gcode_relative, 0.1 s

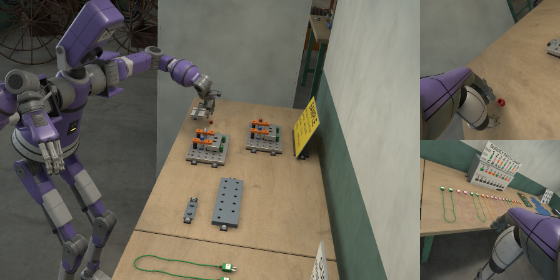R 375 -406 318, 0 0 -100, 92 -38 0, 96, tips 15 -12 123, 21 106 124, 4 106 125, -13 107 122. L 363 598 69, 0 -1 -100, 22 -98 0, 29, tips 15 -25 125, 24 -69 126, 6 -69 126, -10 -40 66. Base. Camera 1193 -1091 954, -38 79 -48, 88 47 7

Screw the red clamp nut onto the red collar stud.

T2 G91 G1 X-2.9 Y7.3 Z-5.6 A0.0 B0.0 C2.5 S28.8
